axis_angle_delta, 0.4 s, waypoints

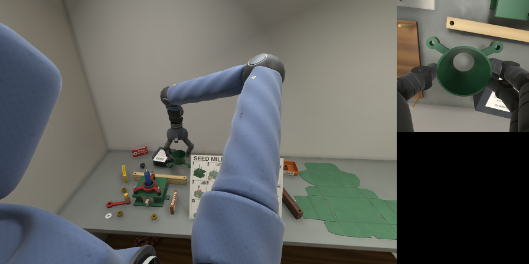R 807 25 158, 1 -1 -100, -16 99 -1, 69, tips 0 -47 177, 15 45 178, -15 45 178. Base. Camera 10 -239 798, 84 16 -51, 19 -98 -1

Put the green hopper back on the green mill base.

position: -9.7 5.6 9.8; rotation: 0.22 0.59 -0.77 1.2; gripper: 5.5; thumb: 0.0 1.1 -0.2; index: 0.0 -1.0 -0.1; middle: 0.0 -1.0 -0.1
